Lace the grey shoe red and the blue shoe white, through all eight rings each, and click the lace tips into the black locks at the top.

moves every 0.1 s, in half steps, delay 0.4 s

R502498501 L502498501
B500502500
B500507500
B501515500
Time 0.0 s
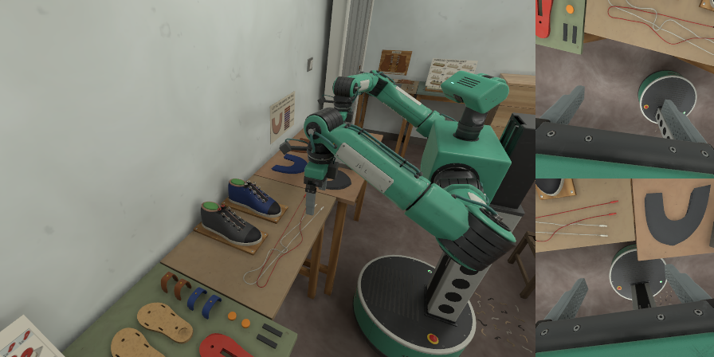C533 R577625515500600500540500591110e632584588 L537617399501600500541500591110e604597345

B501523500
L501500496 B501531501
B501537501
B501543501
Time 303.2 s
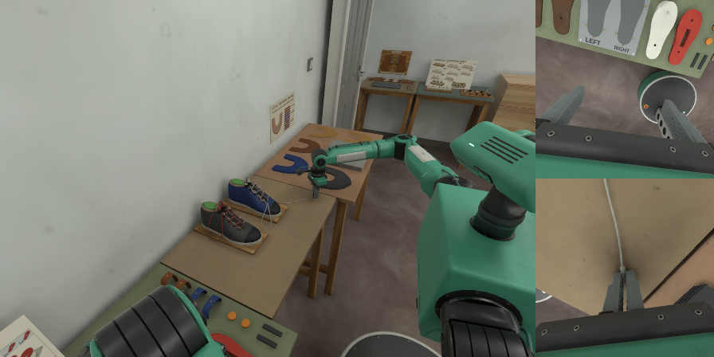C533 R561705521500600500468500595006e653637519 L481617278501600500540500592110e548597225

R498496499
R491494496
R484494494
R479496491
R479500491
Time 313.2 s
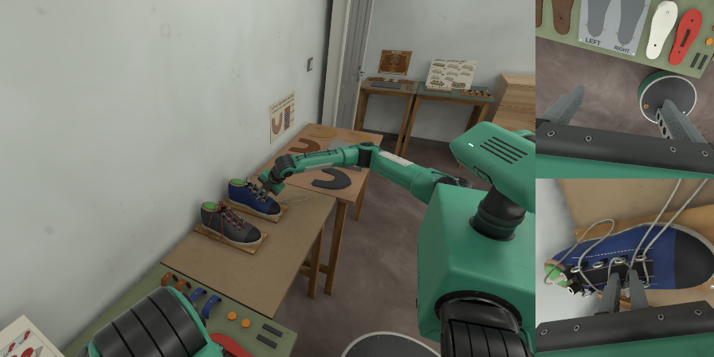C533 R494685498452584525574554460014e609641511 L481617278501600500540500592110e548597225

R493490473
R491496473
R493498481
R498498492
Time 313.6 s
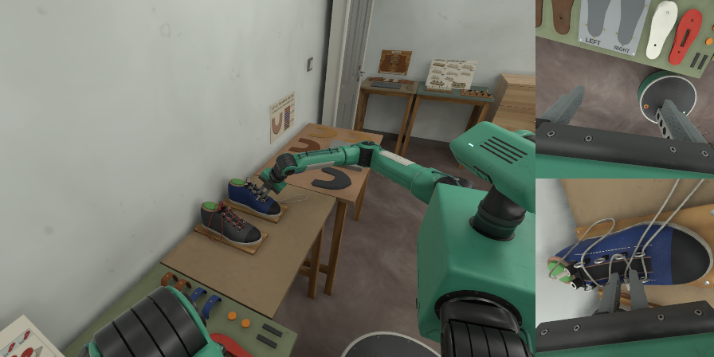C533 R495682496452584525574554461014e609640512 L481617278501600500540500592110e548597225

hold
hold
hold
R498502499509504496500
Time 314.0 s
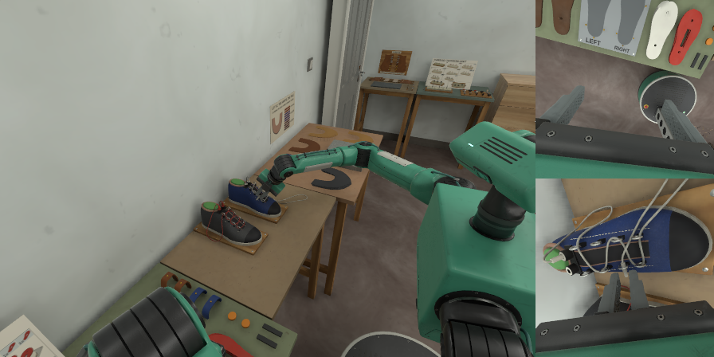C533 R493681492452584525574554461014e606640510 L481617278501600500540500592110e548597225

R496508499516508492500
R493512498518510491500e460490481
R494512501518510491500
R495512505
R498512507503502497500
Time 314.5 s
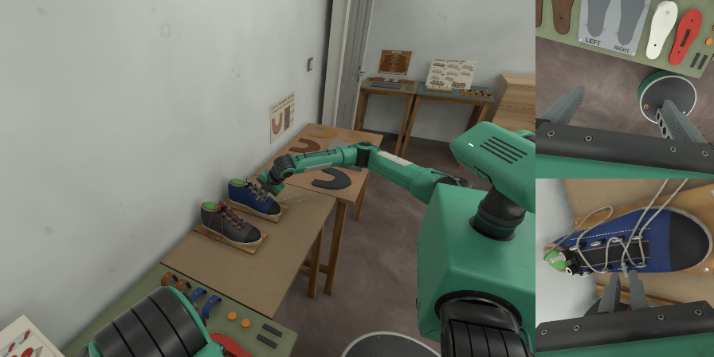C533 R492682492454584529575554462014e603640509 L481617278501600500540500592110e548597225

R500508506
hold
hold
hold
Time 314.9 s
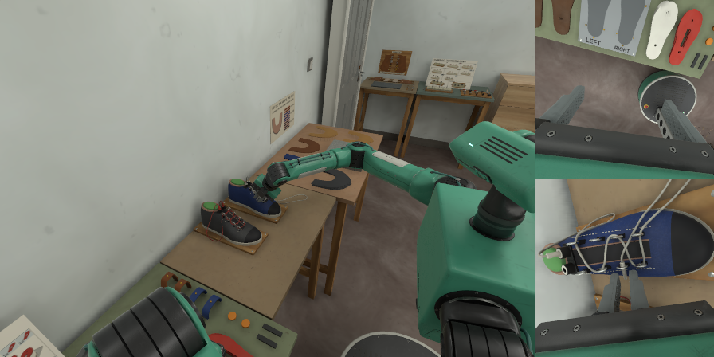C533 R491685492460583540576554463014e598639506 L481617278501600500540500592110e548597225

R502498500500500500487
hold
R502498501
hold
hold
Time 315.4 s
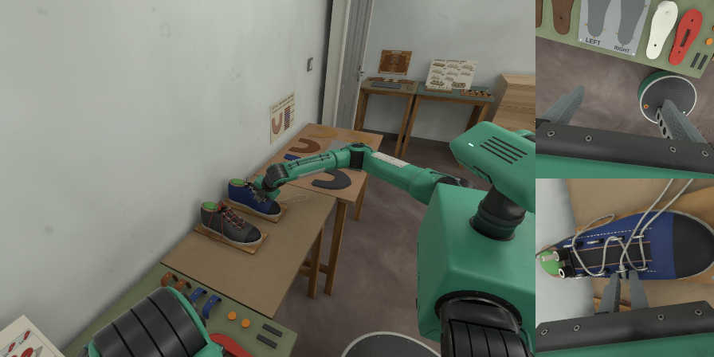C533 R490686493461583540576554463014e598639506 L481617278501600500540500592110e548597225

hold
hold
hold
R499498494
